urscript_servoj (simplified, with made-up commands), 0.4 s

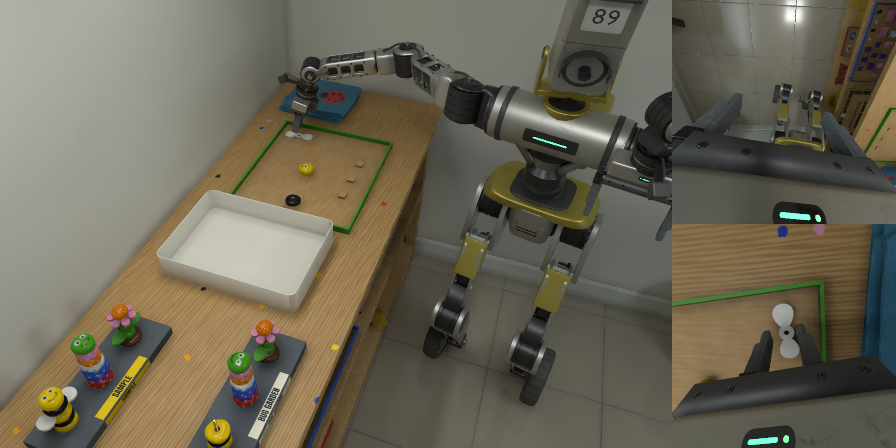R joints 100 132 -107 66 -94 64 9, -19 -771 51, 7 -25 -97, -96 -28 0, 33. L joints 152 40 -120 101 136 -97 51, 358 186 400, 0 0 -100, 0 -100 0, 110. Torso joints 355. Base. Camera 1236 126 1069, -62 -37 -69, -52 86 1
right: servoj([1.7429, 2.3096, -1.8688, 1.1445, -1.6483, 1.1121, 0.1518])
right: rq_move(178)
left: servoj([2.6585, 0.6923, -2.0903, 1.7569, 2.3808, -1.7006, 0.8971])
left: rq_move(0)
set_torso([0.355])
set_base([0.000, 0.000, 0.0000])

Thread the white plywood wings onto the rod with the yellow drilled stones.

right: servoj([1.7587, 2.3030, -1.8945, 1.1262, -1.6493, 1.0956, 0.1577])
